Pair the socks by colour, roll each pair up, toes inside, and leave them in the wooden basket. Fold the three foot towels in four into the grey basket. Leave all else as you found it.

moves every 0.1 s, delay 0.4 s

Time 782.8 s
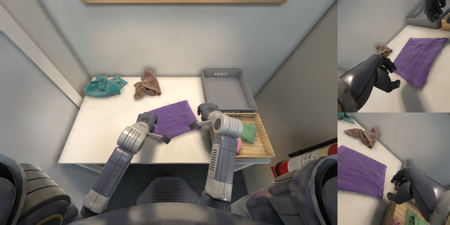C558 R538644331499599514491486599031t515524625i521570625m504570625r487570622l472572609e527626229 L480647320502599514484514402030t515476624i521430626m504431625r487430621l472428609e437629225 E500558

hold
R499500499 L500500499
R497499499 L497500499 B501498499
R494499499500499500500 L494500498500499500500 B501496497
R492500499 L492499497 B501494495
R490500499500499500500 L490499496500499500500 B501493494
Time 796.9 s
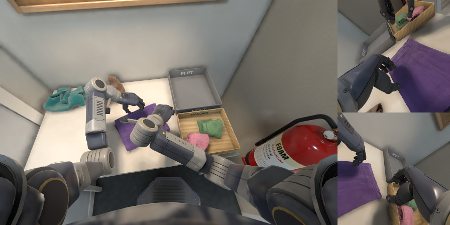C558 R490639326511598516530481594045t515517625i521577625m504577625r487578622l472579609e544627267 L453659349504600500403504476044t515483624i521423626m504423625r487423621l472421609e438624273 E500558

R494496495
R497498497
hold
hold
R499503499499502500500t500499500i500501500 Lt500501500i500499500r500499500
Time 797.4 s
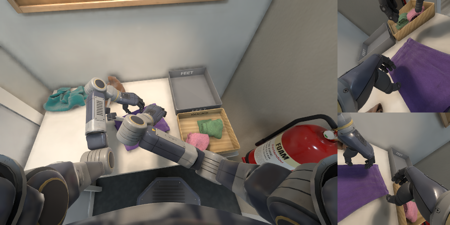C558 R482636322505599511532488594045t515517625i521577625m504577625r487578622l472579609e537625270 L453659349504600500403504476044t515483624i521423626m504423625r487423621l472421609e438624273 E500558

R495507499499503501500
R491510499499504501500 L501500499
R489514500499505501500
R489516500499505501500 L501501499
R489518499499505501500 L501501499
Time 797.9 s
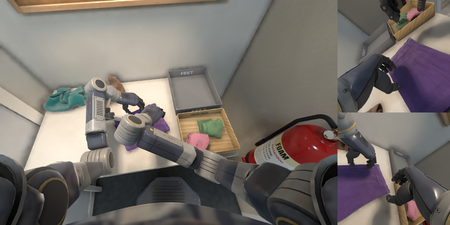C558 R480636321504599510534490594045t515517625i521577625m504577625r487578622l472579609e535624271 L453659349504600500403504476045t515483624i521423626m504423625r487423621l472421609e438624273 E500558

R490518500499506501500 L501502498
R490518500499506501500 L501503499
R491518499499506501500 L501503499
R493519499499506501500 L501503499
R494519500499506501500 L501504499
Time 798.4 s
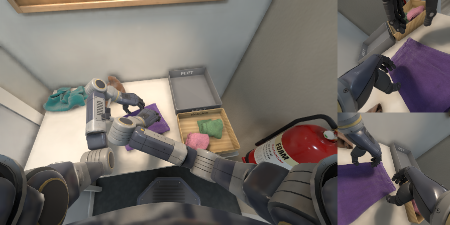C558 R474643321503600507541492591046t515516625i521577625m504577625r487578622l472579609e531623271 L453659349504600500403504476046t515484624i521423626m504423625r487422621l472421609e438624273 E500558

R496519500499506501500 L501505499
R497519499499506501500 L501505499
R499519499499505501500 L501506499
R500519499499503501500 L501508499
R501520499500502500500 L501510499e495501498
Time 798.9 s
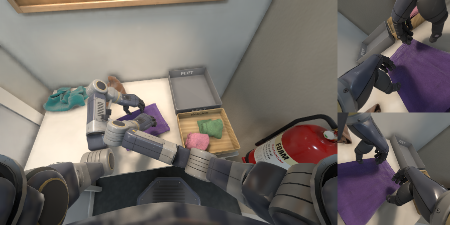C558 R469655321503600504553495585046t515516625i521577625m504577625r487578622l472579609e526621271 L453662349504600500403504476046t515484624i521423626m504423625r487422621l472421609e439625272 E500558

R501519499500501500500 L501513499
R500517499 L500516499
R501514499 L500514499
R501510499 L501510499
R501505499 L501505499
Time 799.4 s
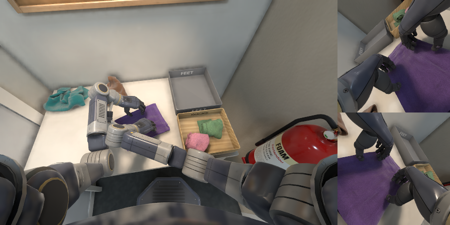C558 R468666321502600503559497580046t515516625i521577625m504577625r487578622l472579609e524620271 L453666348504600500403504476046t515484624i521423626m504423625r487422621l472421609e438625271 E500558

hold
hold
Rt500504500i500496500m500496500r500495500l500495500 Lt500496501i500505500m500503501r500504500l500504500
Rt500505500m500495500 Lm500504501r500505500
Ri500496500m500495500r500494500l500495500 Lt500495500i500506500m500505500r500505500l500504500
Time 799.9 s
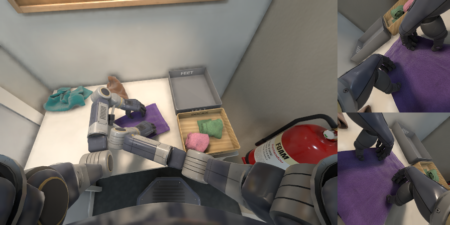C558 R467672321502600503560497580046t515517624i521578625m504577625r487578622l472579609e524621270 L453672349504600501403504476046t515484624i521423626m504423625r487422621l472421609e437625271 E500558

Rt501505500i500496500m500495500r500494500l500495500 Lt500494500i500506500m500506500r500505500l500505500
Rt501505500i500496500m500495500r500494500l500495500 Li500506500m500506500r500505500l500505500
Rt501505500i500496500m500495500r500494500l500495500 Lt500494500i500507500m500505500r500505500l500505500
Rt501506500i500496500m500495500r500494500l500495500 Lt500494500i500507500m500506500r500505500l500505500
Rt501506500i500496500m500495500r500494500l500495500 Lt500493500i500507500m500506500r500505500l500505500
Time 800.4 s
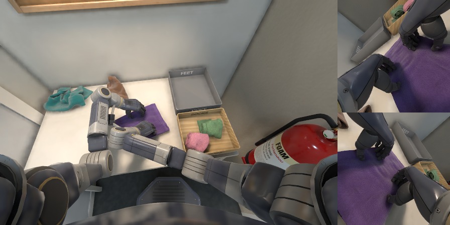C558 R467672322501600502559497580040t514518625i521574625m504573625r487572622l472574609e524621271 L453672349504600501403504476039t515482625i521428626m504427625r487427621l472425609e437625272 E500558

Rt501507500i500496500m500495500r500494500l500495500 Lt500492499i500508499m500506499r500505500l501506500
Rt501507500i500496500m500494500r500494500l500495500 Lt500492499i500508499m500506499r500505500l501506500
Rt501508499i500495500r500494499l500495500 Lt500492499i500508499m500506499r500505500l500506500
Rt500508499i500495500m500494499r500494499l500495500 Li500507500r500505500l500505500
Rt500508499i500495500m500494499r500494500l500495500 Lt500495500i499507499m500505500r500505500l500505500
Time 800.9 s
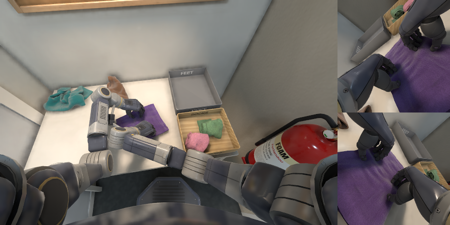C558 R467672322501600502559497580032t514521625i521569625m504567626r487563622l472566609e524621271 L453672349504600501403504476028t515478625i521435626m504435626r487435621l472433609e437625272 E500558

Ri500495500m500494500r500495500l500495500 Lt500495500i499508499r500505500l500506500
Rt500506500i500494500m500495500r500495500l500495500 L500503499500500501500t500494500i500505499m500505500r500505500l500506500
Rt500506500i500494500m500494500r500494500l500495500 Lt500498500i500503499m500505500r500505500l500506500
Rt501506500i500493500m500494500l500495500 Lt500498499m500506500r500505500l500505500
Rt501503499i500492499m500494499l501495500 Lm500506499r500505500
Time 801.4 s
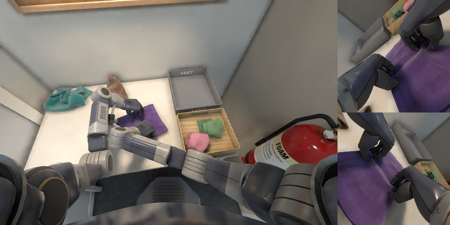C558 R467672322501600503559497580017t515529624i521562626m504560625r487553622l472558609e524620271 L453672349504600501403504476013t515471625i521444626m504442625r487443622l472442609e437625272 E500558

Ri500491499m500493499 Lt500495499i499503499m500502499
Rt501508498i499495498m500497498r501500499l500499500 Lt501488498i499506498m500502498
Rt501515497i499493497m501497498 Lt501482496i499509497m500504498
Rt502521494i499490495m501495497 Lt502479493i499512495m500505497
Rt502521493i499488495 Lt502480493i499513495m500506497r500501500
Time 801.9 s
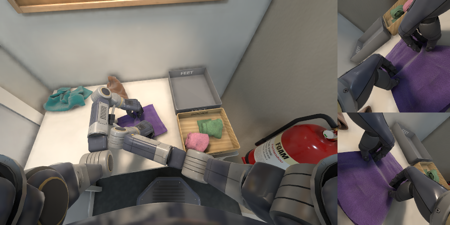C558 R467671322501600503559497580009t515530625i522556627m504554626r487548622l472550609e524620271 L453672349503600501403503476010t515471625i521445626m504446626r487451622l472450610e437625272 E500558

Rr500499500 Lm500506498
Li499512496
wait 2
Lt502481494
Li499512496
hold
Li498513495m501506497
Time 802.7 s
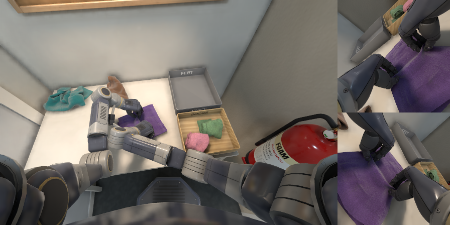C558 R467672322501600503559497580005t515535624i522556626m504554626r488548622l472549609e524620271 L453672349503600501403503476004t515466624i521446626m504447625r487453622l472451610e437625272 E500558

Lt502480493
hold
Lt502480493
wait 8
R502500498 L500500500500500500500
R502497498 L500496500
R502492498500501499500 L499491500501500499500e493499500
R502487497501501499500 L500486500e492498500
R501483497501501499500 L500483500501500499500i500513495
R501482497501501499500 L500481499
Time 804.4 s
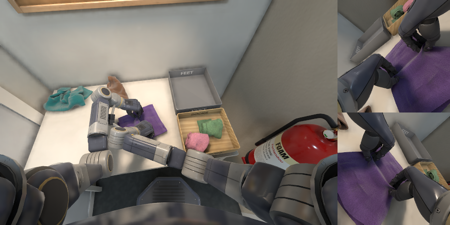C558 R467671322501600503559497580004t515535624i522556626m504554626r488548622l472549609e524620271 L453671349503600501403503476003t515466625i520447626m505447625r487453622l472451610e437625272 E500558

R501482498 L500481500501500499500m500507497
R502483499501501499500 L500482500
R502484499 L500482501500500498500
R501484498501499499500 L500482500500499498500
R502484499502498498500 L500482500501498498500
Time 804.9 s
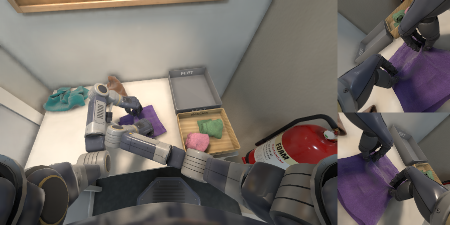C558 R467665321503600504561495579004t515535624i522556626m504554626r488548622l472549609e523620271 L453665348505600501403505477003t516465624i522447626m505447626r487453622l472451610e436625271 E500558

R503484500502498498500 L501482500501497498500
R503484500502497499500 L502482501501497498500
R504484501502497499500 L502483501502497497500
R505484502502498498500 L502483501501497497500
R505484502503498498500 L502483502501497498500
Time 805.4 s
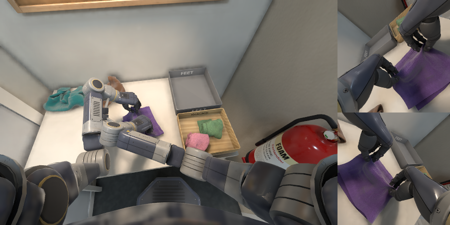C558 R468656321505600507560492580004t515535624i522556626m504554626r488548622l472549609e523619272 L453656348508600502403508476003t516465624i522447626m504447626r487453622l472451610e435624272 E500558

R506485502503497499500 L503483503501497498500
R507485503502497499500 L504484502501497497500
R508485504502497499500 L504484502501497497500
R508485504502497498500 L504484503501497498500
R509485504502498498500 L504484503501497498500
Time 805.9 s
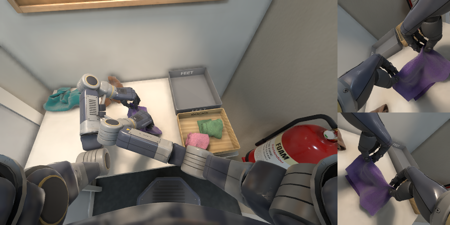C558 R469647323507599511556487582004t515536624i522556626m504554626r488548622l472549609e524619273 L454647349513599504405513470003t515464624i522447626m504447626r487453622l472451610e435624272 E500558

R509485505503498499500 L504485503501497498500
R509486505503497499500 L505485503501497498500
R510486506502497498500 L505485503501497497500
R510487505502498498500 L505486503501497497500
R509488505502498499500 L505488503501497498500
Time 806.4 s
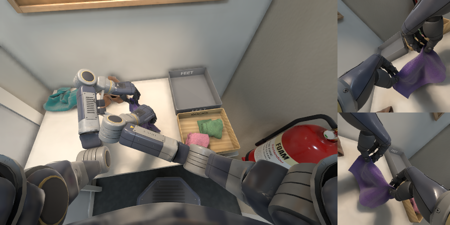C558 R473639326509598515551482584004t516536624i522556626m504554626r488548622l472549609e526619275 L456639351517598507408518465002t515464624i522447626m504447626r487453622l472451610e435623274 E500558

R508490504502498499500 L504490503501498499500
R506493503 L503492502501499499500
R504497501
R502498499 L501499499500499500500
hold
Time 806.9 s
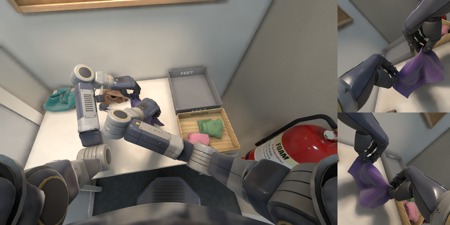C558 R478632329511597520546477586004t516536624i522556626m504554626r488548622l472549609e529620276 L458632353521597509411523461002t515464624i522447626m504447626r487453622l472451610e436623275 E500558

hold
hold
hold
hold
hold
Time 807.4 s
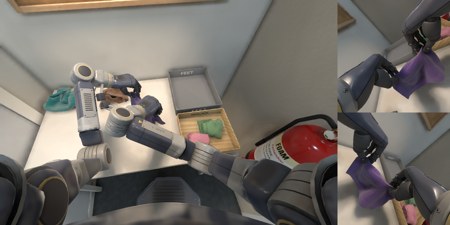C558 R479630331511597521545476586004t516536624i522556626m504554626r488548622l472549609e530620277 L459630354522597510412524459002t515464624i522447626m504447626r487453622l472451610e436623276 E500558

hold
hold
hold
hold
hold
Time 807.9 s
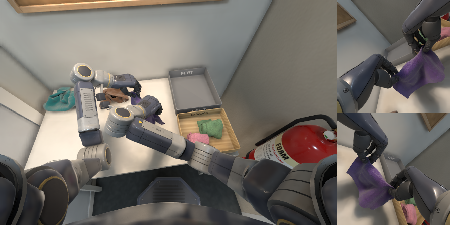C558 R479630331511597521545476586004t516536624i522556626m504554626r488548622l472549609e529620277 L459630354522597510412524459002t515464624i522447626m504447626r487453622l472451610e436623276 E500558

hold
hold
hold
hold
hold
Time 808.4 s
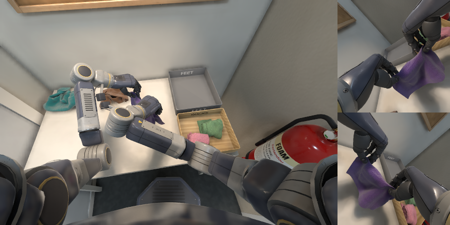C558 R479630331511597521545476586004t516536624i522556626m504554626r488548622l472549609e529620277 L459630354522597510412524459002t515464624i522447626m504447626r487453622l472451610e436623276 E500558

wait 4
R498500500 L498499501500501500500
R493500500499500501500 L494499502500502501500
R489500501499501501500 L491500504500502502500
R487500502499502501500 L489500504500502502500
R486502501498503501500 L489501504499503502500
R485502500498503501500 L489502504499503502500
R486503500498502502500 L490502503499503503500
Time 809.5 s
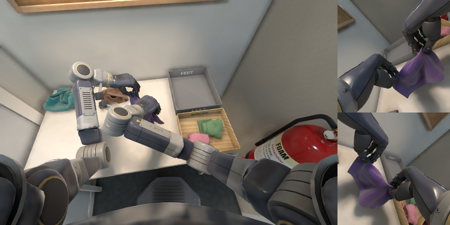C558 R477630331510597520546477586004t516536624i522556626m504554626r488548622l472549609e528619277 L457630355521597509411523461002t515464624i522447626m504447626r487453622l472451610e435622277 E500558

R488504500498502502500 L492503502499503503500
R491504499498502501500 L494504502499504502500
R493504499498503501500 L495504501500504502500
R494504499498503502500 L496504500500503503500
R496505498498502502500 L498505500499503503500
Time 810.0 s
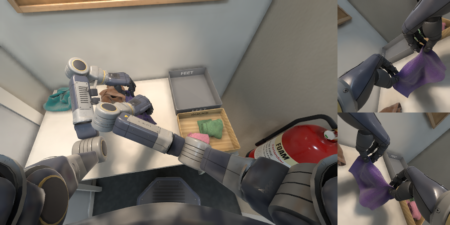C558 R469632332509598516550481584004t516536624i522556626m504554626r488548622l472549609e521614279 L451631357518598506408519465002t515464624i522447626m504447626r487453622l472451610e432619281 E500558

R499506498498502501500 L500506499
R501507497498502501500 L502507498500502502500
R502508496 L503508497
R503510494499501501500 L504509495500501501500
R504511492499501501500 L505510494500501501500
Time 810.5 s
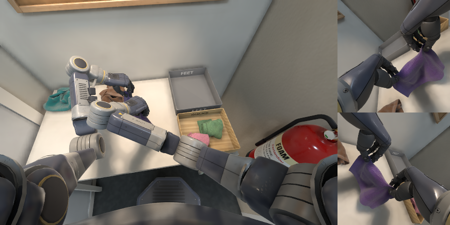C558 R465634332508599512554485583004t516536624i522556626m504554626r488548622l472549609e517612279 L448634358514599504405515471002t516464624i522447626m504447626r487453622l472451610e430617283 E500558

R504512491499501501500 L505511493500501501500
R504512492499501501500 L505511493500501502500
R504512492 L505511493
R504511492499501501500 L504511494500501501500
R504511493e505503500 L504511494500501501500
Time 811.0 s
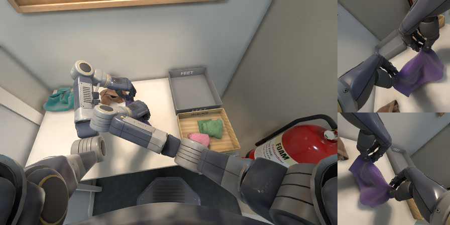C558 R466640330507599510557488582004t516536624i522556626m504554626r488548622l472549609e518614277 L450640356512599503404512473002t516464624i522447626m504447626r487453622l472451610e431618281 E500558

R504511494 L504510494
R504511494499500500500 L504510495500500501500
R504511493 L504511495
R504511493499500501500 L504510494500500501500
R504510494499500501500 L503510494500500501500
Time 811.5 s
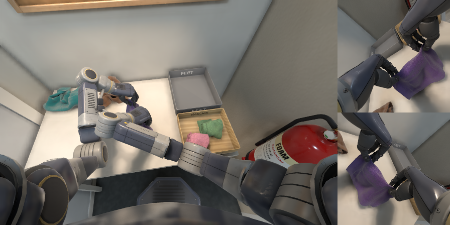C558 R467647326505600508558490581004t516536624i522556626m504554626r488548622l472549609e521616275 L452647353510599503404510475002t516464624i522447626m504447626r487453622l472451610e433621278 E500558

R504510494 L503510495500500501500
R504510494499500500500 L503510495500500501500
R503510494 L503509495500500501500
R503508495499500501500 L502507496500500501500
R503505496 L502505497
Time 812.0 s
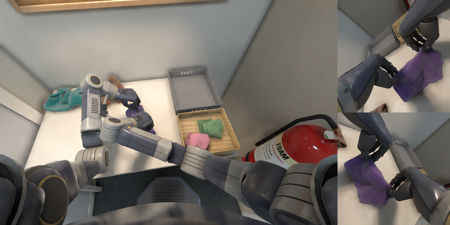C558 R468652324505600507558492581004t516536624i522556626m504554626r488548622l472549609e523619273 L453652350508600502404509475002t516464624i522447626m504447626r487453622l472451610e434623274 E500558

R502502498
hold
hold
R498494497501500499500 L497494499
R494489496 L493488497500500499500
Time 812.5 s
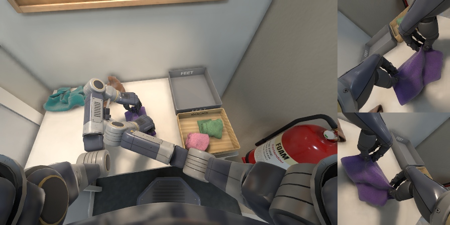C558 R470657322504600505558494581004t516536624i522556626m504554626r488548622l472549609e525621271 L454657348507600502403507475002t516464624i522447626m504447626r487453622l472451610e435625271 E500558

R491484495501500499500 L490483496501500498500
R490481494502500499500 L489480495501500498500
R490479494503500498500 L489479495501500497500
R491480495503500498500 L490480496501500497500
R493482496502500498500 L492482497501500497500
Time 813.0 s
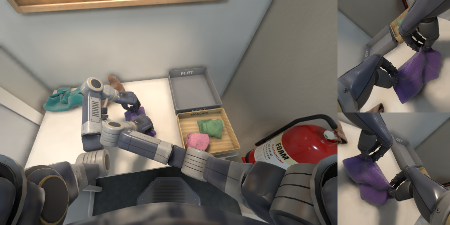C558 R468655321504600506558492581004t516536624i522556626m504554626r488548622l472549609e524620271 L453655348508600502403508475002t516464624i522447626m504447626r487453622l472451610e435625271 E500558

R495485497502500498500 L494483498500500497500
R497488497503500498500 L495486498500500497500
R498489497503500498500 L497489498501500497500
R499492497502500498500e494498496 L498491499501500497500
R500495498502500499500e495501493 L499493499501500497500
